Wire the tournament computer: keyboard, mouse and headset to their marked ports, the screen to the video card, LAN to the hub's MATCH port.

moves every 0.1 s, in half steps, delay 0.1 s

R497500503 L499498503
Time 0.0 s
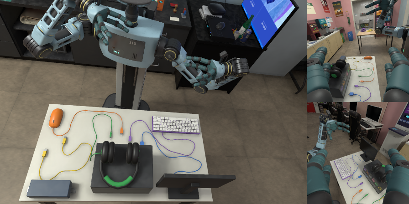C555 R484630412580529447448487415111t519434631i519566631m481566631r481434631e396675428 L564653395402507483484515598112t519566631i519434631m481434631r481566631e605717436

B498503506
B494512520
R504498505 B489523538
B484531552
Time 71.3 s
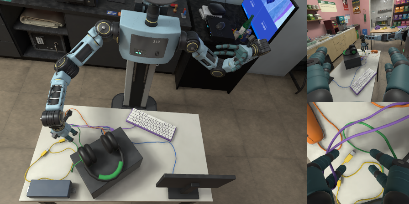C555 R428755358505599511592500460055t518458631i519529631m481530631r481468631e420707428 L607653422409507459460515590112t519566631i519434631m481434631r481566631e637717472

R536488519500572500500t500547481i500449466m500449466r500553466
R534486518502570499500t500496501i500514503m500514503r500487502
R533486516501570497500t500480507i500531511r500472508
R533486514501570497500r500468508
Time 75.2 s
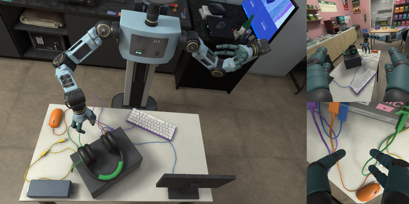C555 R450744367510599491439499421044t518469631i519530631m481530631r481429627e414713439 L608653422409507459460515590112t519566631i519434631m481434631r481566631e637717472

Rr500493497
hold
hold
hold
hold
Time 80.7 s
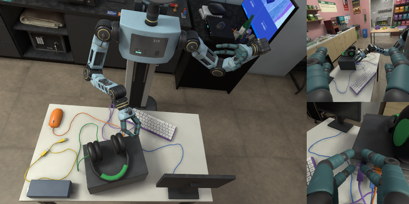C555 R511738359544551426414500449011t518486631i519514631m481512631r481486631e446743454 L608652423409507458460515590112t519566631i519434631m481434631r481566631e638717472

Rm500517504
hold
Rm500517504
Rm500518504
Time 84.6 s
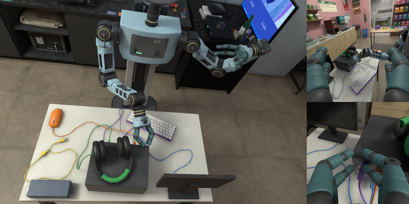C555 R526738347528550418405501468016t518483631i519516631m481519632r481483631e468742447 L608653422409507459460514590112t519566631i519434631m481434631r481566631e638717472

R485496554490514497500m500499499e492518548
R492500554484524497500m500496499
R499504549479530495500
R503506544477534495500
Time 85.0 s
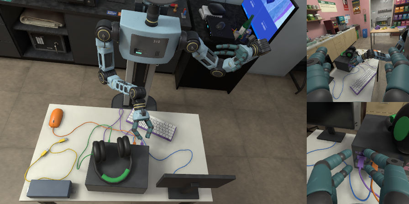C555 R524738356520544413403500478021t518481631i519519631m481521631r481481631e467746455 L608653422409507459460515590112t519566631i519434631m481434631r481566631e638717472

R502506542475536496500
R503506537478532499500
R503504531483526500500
R501502521487516500500
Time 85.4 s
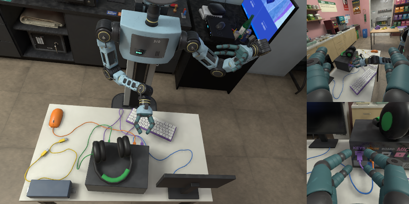C555 R524739363502531405400500498021t518481631i519519631m481519631r481481631e472747466 L608653422409507459460514590112t519566631i519434631m481434631r481566631e638717472

R500500511494508500500
hold
hold
R497500499
R495506487
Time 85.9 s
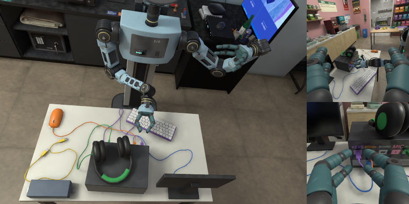C555 R525739365497528404400500503021t518481631i519519631m481519631r481481631e474747469 L608653422409507459460514590112t519566631i519434631m481434631r481566631e638717472

R494512470
R492518460
R493520458
R494518466
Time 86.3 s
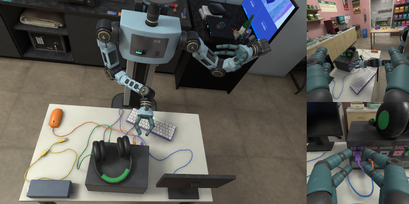C555 R524741360497528404400500503021t518481631i519519631m481519631r481481631e475747466 L608653422409507458460514590112t519566631i519434631m481434631r481566631e638717472

R497516473
R497514480
R498512484e496498482
R497508491
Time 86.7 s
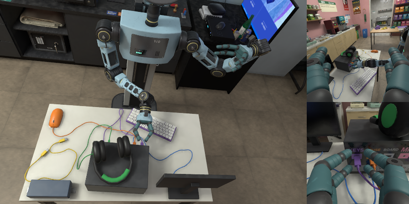C555 R524744354497528404400500503021t518481631i519519631m481519631r481481631e475746463 L608653422409507458460514590112t519566631i519434631m481434631r481566631e638717472

hold
hold
hold
hold
hold
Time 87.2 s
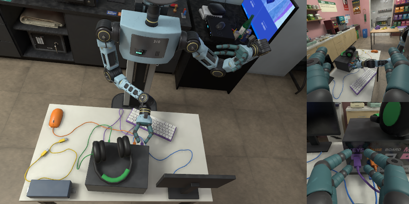C555 R523745353497528404400500503021t518481631i519519631m481519631r481481631e474746461 L608653422409507459460515590112t519566631i519434631m481434631r481566631e638717472

Rt500496500i500504500m500482496r500518496
Rm500475489r500525489
Ri500503500m500476488r500524488
Rm500477486r500523486
Rm500478486
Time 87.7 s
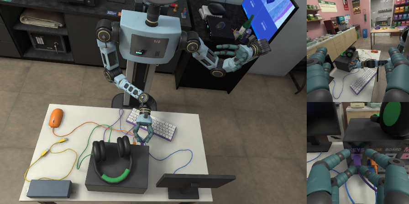C555 R524745353497528404400500503028t518478631i519522631m481508628r481491628e474746461 L608653422409507459460514590112t519566631i519434631m481434631r481566631e638717472

Rm500478486
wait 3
R500498500
R503496497
R504498492
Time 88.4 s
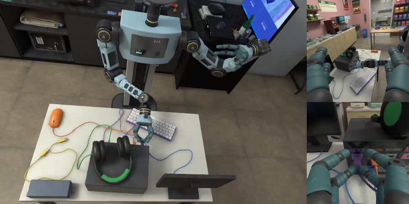C555 R524745353497528404400500503029t518477631i519522631m481507628r481491628e474746461 L608653422409507459460515590112t519566631i519434631m481434631r481566631e638717472

R500498489
R500500487
hold
hold
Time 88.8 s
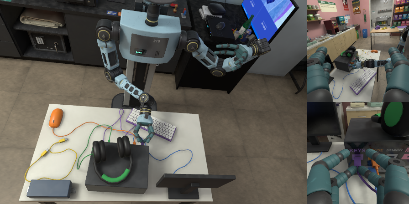C555 R524745353497528404400500503029t518477631i519522631m481507628r481491628e475746461 L608653423409507459460515590112t519566631i519434631m481434631r481566631e638717472

hold
hold
R497500499t500491500i500510500m500522503r500480502
R497500503t500479500i500522500m500547501r500455500
R498500505t500469500i500532500m500567496r500436496
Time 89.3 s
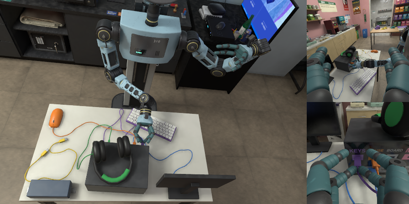C555 R524745352497528404400500503038t518473631i519527631m481513628r481487629e476746460 L608653422409507458460515590112t519566631i519434631m481434631r481566631e638717472

R499496509t500467500i500536500m500552497r500446496
R494490524t500476499m500546494r500475499
R485484541m500547490r500495502
R482478555501502502500i500505499m500547485r500504503
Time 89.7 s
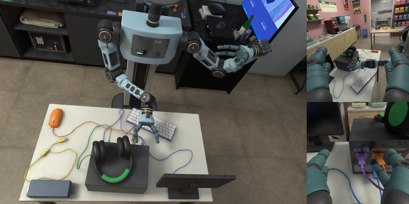C555 R527744355498528404400501502111t518436631i519563632m481542635r481430628e476746462 L609653422409507458460514590112t519566631i519434631m481434631r481566631e638717472

R485478560503498501500t500499500
R495478563511486502500m500520490
R504480560518474502500m500492504e470506523
R508486552525462504500m500484508e460506506
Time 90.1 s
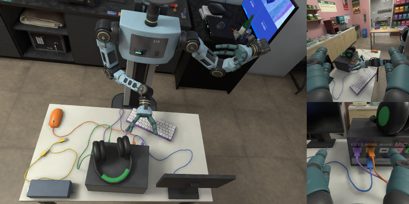C555 R524741365502532405400500498111t518434631i519566631m481583623r481433631e473748469 L607652422409507459460515590112t519566631i519434631m481434631r481566631e637717472

R507490544529456504500m500485507e456504490
R505492538532452506500e460500476
R506492536531450508500e464496464
R508492535529450511500e469494456
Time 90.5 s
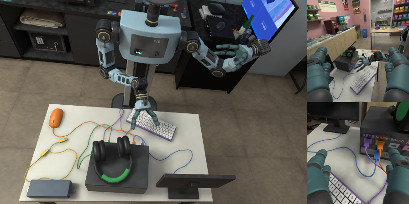C555 R526740373525548416404500472111t518434631i519566631m481568631r481433631e466748469 L608653422409507459460514590112t519566631i519434631m481434631r481566631e638717472

R512494538528450513500
R512494538529450515500m500499500
R512494538528450518500
R512494538526448520500
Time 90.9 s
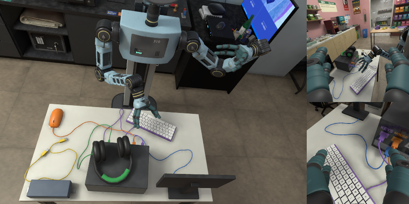C555 R529739380543564436417500444111t518434631i519566631m481566631r481433631e461747461 L608653422409507458460514590112t519566631i519434631m481434631r481566631e638717472

R512496538524450521500
R512496540523450524500
R513500542521450524500
R513514542518450527500
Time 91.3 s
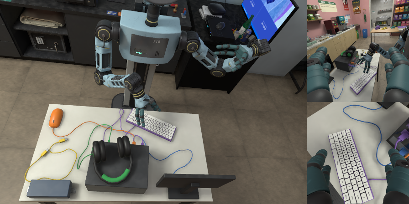C555 R531739387548578461438499422111t518434631i519566631m481566631r481433631e461745451 L608653422409507458460514590112t519566631i519434631m481434631r481566631e638717472

R512528540516454526500
R508542529511466519500
R504546518508480510500
R501534510
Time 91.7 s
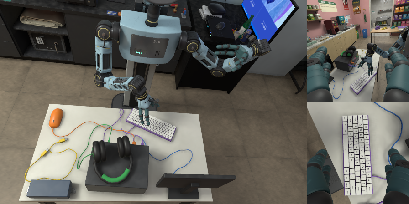C555 R533745393544588480460499408111t518434631i519566631m481566631r481433631e463742445 L608653422409507458460514590112t519566631i519434631m481434631r481566631e638717472

hold
hold
hold
R507520495
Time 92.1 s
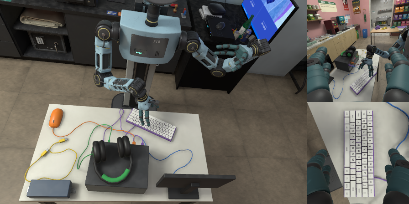C555 R534748394544588482462500408111t518434631i519566631m481566631r481433631e462742446 L608653422409507459460515590112t519566631i519434631m481434631r481566631e638717472

R516540490
R519558487498498501500
R519560489
R513556493
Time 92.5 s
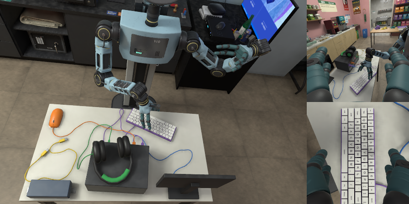C555 R537756392543588482462500407111t518434631i519566631m481566631r481433631e462743447 L608653422409507458460514590112t519566631i519434631m481434631r481566631e638717472

R508546497
R502540499
R500534500
R500522500
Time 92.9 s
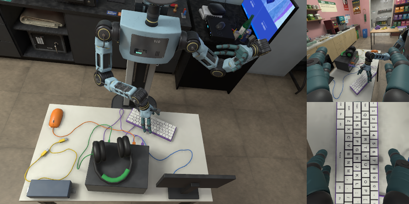C555 R538765391543588482463500407111t518434631i519566631m481566631r481433631e462744449 L608653422409507458460514590112t519566631i519434631m481434631r481566631e638717472

R499510503
hold
hold
R498498501
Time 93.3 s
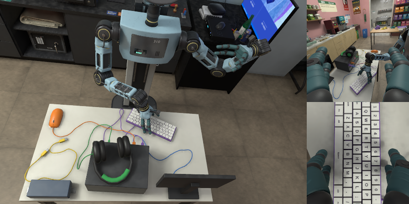C555 R538767391543588482463499407111t518434631i519566631m481566631r481433631e462744450 L608653422409507459460514590112t519566631i519434631m481434631r481566631e638717472

hold
hold
R498498501
hold
R498498501
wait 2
Rt500511500i500489500m500489500r500512500
Rt500513504i500481505m500480505r500520505
Rt500503500i500497500m500496500r500503500
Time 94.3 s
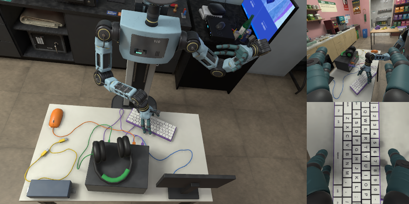C555 R538767391543588482463499407111t518437631i519564632m481564631r481436631e462744450 L608653422409507459460514590112t519566631i519434631m481434631r481566631e638717472

Rt500502499i500499498m500501499r500497499
Rt500499498i500504497m500504498
Rt500502499i500500498m500503499
Rt500509501i500486502m500485502r500516503
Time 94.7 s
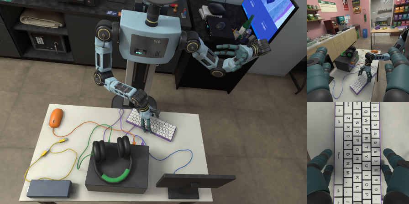C555 R538767391543588482463500407097t518444632i519557632m481559632r481438631e462744450 L608653422409507459460514590112t519566631i519434631m481434631r481566631e638717472

Rt500530500i500455498m500453498r500548500
Rt500501500i500499500m500497500r500502500
Rt500490499i500512498m500499499r500503499
Rt500486498i500517497r500504499
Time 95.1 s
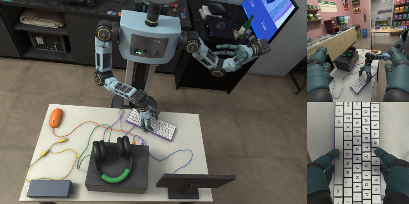C555 R538767391543588482463499407067t518457633i519541633m481555632r481442632e462744450 L608653422409507459460514590112t519566631i519434631m481434631r481566631e638717472

Rt500493499i500510498r500506499
Rt500498500i500504499r500507500e483492481
Re459478455
R498496501t500501500m500496500r500507501e440464434
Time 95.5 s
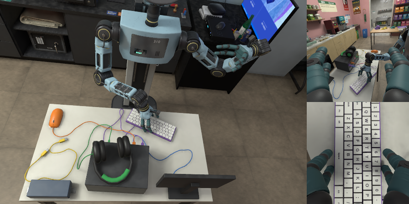C555 R539767391543588482463499407095t518444631i519555631m481558630r481442630e461744449 L608653422409507459460514590112t519566631i519434631m481434631r481566631e638717472

Rm500495501r500507501e436452427
Rm500494501e440444428
R501498502502500499500m500493501r500508502e454444436
R509498501502498499500e481460454
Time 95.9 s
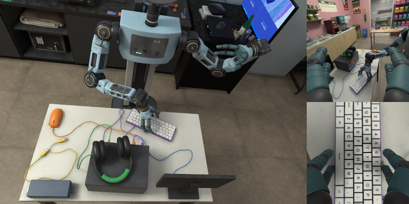C555 R539767391543588481462499407094t518445631i519555631m481558630r481443630e450736437 L608653422409507458460514590112t519566631i519434631m481434631r481566631e638717472

R523496500502492499500m500492502r500508502
R543496502502486499500m500491502r500508502
R556496503500482500500
R563498503500480500500m500490502r500508502
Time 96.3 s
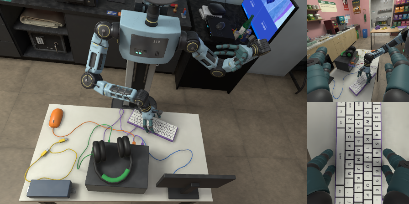C555 R543766391544588484466500406094t518445631i519555631m481558630r481444631e450731431 L608653422409507458460515590112t519566631i519434631m481434631r481566631e638717472

R565498504499480498500m500489502
R565500504499478498500
R565500504499478498500m500488502r500508501
R565500504500478500500r500509501
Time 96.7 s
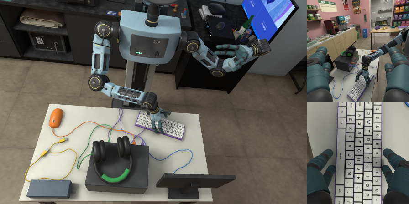C555 R555766391545588489478499402094t518445631i519555631m481558630r481444631e460729427 L608653422409507458460514590112t519566631i519434631m481434631r481566631e638717472

R567500504500480500500m500487503
R567500504500480500500
R563500503499480498500m500486503e560472489
R554500504501482497500r500510502e550468486
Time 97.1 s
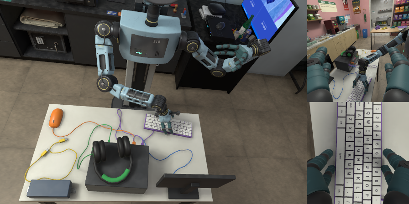C555 R567766391546589496491500400094t518445631i519555631m481557631r481444631e472726425 L608653422409507458460515590112t519566631i519434631m481434631r481566631e638717472

R541500502501486497500
R522500503m500486502r500511502
Rm500486502
Rr500512502
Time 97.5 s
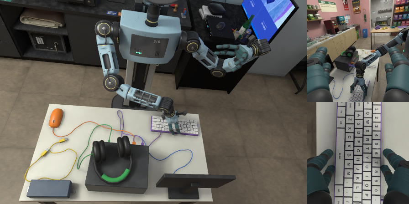C555 R575766392547589500500500400094t518445631i519555631m481557631r481443631e480721423 L608653422409507458460514590112t519566631i519434631m481434631r481566631e638717472

R498500501m500485502r500513502
R498500501
hold
R498500501500500500500t500493500i500507500m500493504r500506503
Rm500494504r500505503
Ri500505500m500495504r500505503
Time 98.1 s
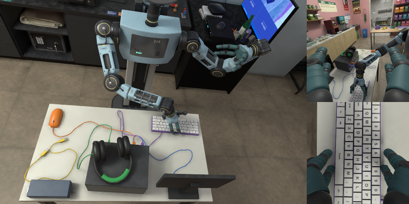C555 R576766392547588500501499400101t518441631i519559631m481556632r481442631e480721423 L608653422409507459460515590112t519566631i519434631m481434631r481566631e638717472

Rm500496503r500505503
R496496501m500496501r500504502
R494484500m500497501
R492466501m500498500r500503501
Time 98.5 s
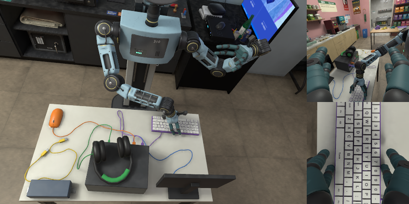C555 R576766392547589500501500400108t518438631i519562631m481557634r481441633e480721423 L608653422409507459460514590112t519566631i519434631m481434631r481566631e638717472

R490450501m500499499r500502500
R488444502m500504498r500497499
R488448502m500506498r500495498
R492458501m500506498r500495498
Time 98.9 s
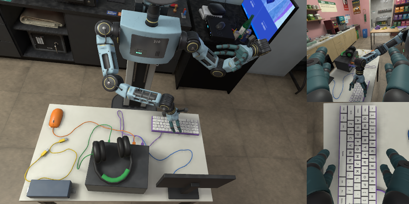C555 R574757392547588500500500400108t518438631i519562631m481557633r481442633e478720422 L608653422409507459460515590112t519566631i519434631m481434631r481566631e638717472

R496476501
Rr500498499
R499496503
hold
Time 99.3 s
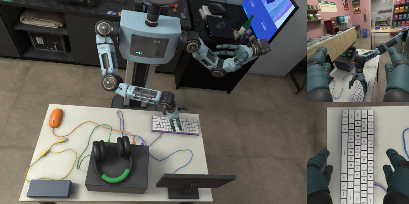C555 R574753392547588500501500400108t518438631i519562631m481562631r481438631e478718421 L608653422409507459460514590112t519566631i519434631m481434631r481566631e638717472

hold
R478486499499502498500t500508500i500492500m500492500r500508500
R454472495501506496500t500512500i500488500m500488500r500512500
R425456491500512494500t500511500i500488500m500489500r500512500
R404446488499516492500t500511500i500489500m500489500r500511500
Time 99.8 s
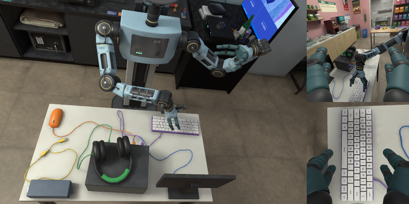C555 R569750391548588499498500400090t518447631i519554631m481554631r481446631e475719420 L608653422409507459460514590112t519566631i519434631m481434631r481566631e638717472

R391438486499518492500t500511500i500489500m500489500r500511500e404504498
R386436485501518491500t500511500i500489500m500489500r500511500e401500502
R384440484501516491500t500511500i500489500m500489500r500511500
R381446483499516492500t500511500i500489500m500489500r500511500
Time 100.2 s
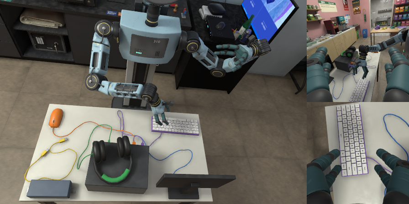C555 R550739388553585493487500401065t518460631i519541631m481542631r481459631e457721420 L608653422409507459460515590112t519566631i519434631m481434631r481566631e637717472

R376456481500514494500t500512500i500488500m500489500r500512500
R373466477501514496500t500512500i500488500m500488500r500512500
R370476476501512496500t500513500i500488500m500488500r500512500
R369484472499510496500t500513500i500487500m500487500r500513500
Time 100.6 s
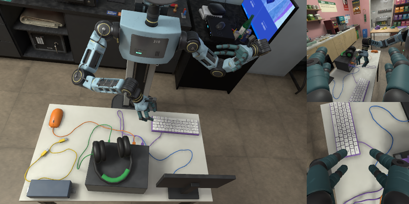C555 R528732384556582487478500403037t518475632i519528631m481529632r481472631e440721424 L608653422409507459460515590112t519566631i519434631m481434631r481566631e638717472

R369490472499508498500t500506500i500487500m500487500r500512500
R371492472499508498500t500505500i500494500m500494500r500506500
R371492472499510498500t500502499i500498499m500498499r500502499
R370490470499510498500t500508497i500491496m500491496r500509496
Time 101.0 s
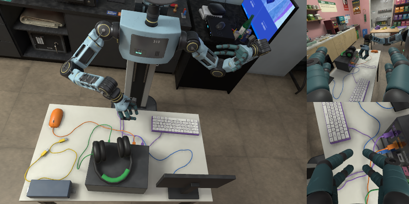C555 R505729379557581483472500404016t518484632i519516631m481517632r481483631e424719433 L608653422409507459460515590112t519566631i519434631m481434631r481566631e638717472

R368490471499510496500t500501500i500498500m500497500r500503500
R370492468499508496500
R373494460499508496500
R377494453499510498500
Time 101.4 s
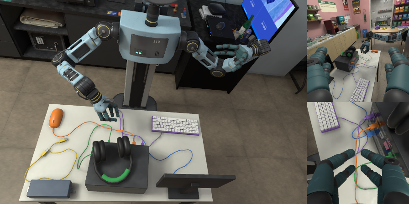C555 R481728373558579479467500406011t518487631i519514631m481514631r481487631e412714443 L608653422409507459460515590112t519566631i519434631m481434631r481566631e638717472

R383496440499510498500
R390498431499510498500
R397500420499510496500
R407500412497510497500
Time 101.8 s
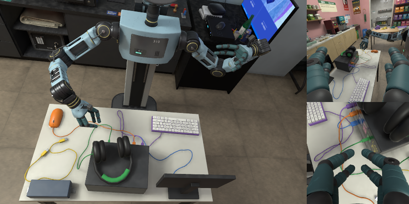C555 R460727362558578476461501408012t518486631i519515631m481514631r481486631e408710445 L608653422409507458460515590112t519566631i519434631m481434631r481566631e638717472

R432502410
R462504412497506499500
R496506423
R518506438
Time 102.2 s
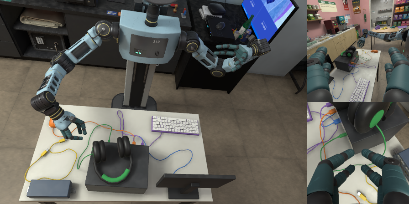C555 R449728345559576473458501409012t518486631i519515631m481514631r481486631e414708435 L608653422409507458460515590112t519566631i519434631m481434631r481566631e638717472

R529506451499502503500
R530506459
R521502476
hold
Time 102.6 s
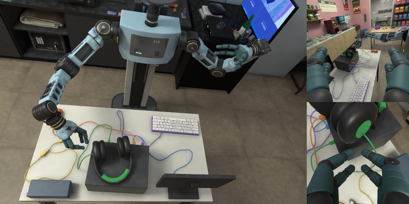C555 R454729336559576473457501410012t518486631i519515631m481514631r481486631e421706426 L608653422409507458460515590112t519566631i519434631m481434631r481566631e638717472

R502500499
hold
hold
hold
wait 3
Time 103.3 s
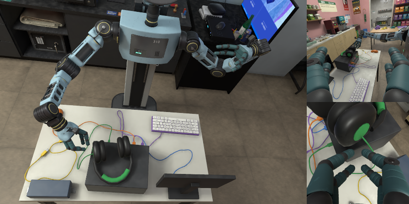C555 R454729335558577472457500410012t518486631i519515631m481514631r481486631e423706425 L608653422409507459460515590112t519566631i519434631m481434631r481566631e638717472

hold
R510500503
R520500501
R525498499
R525498499
R525498499
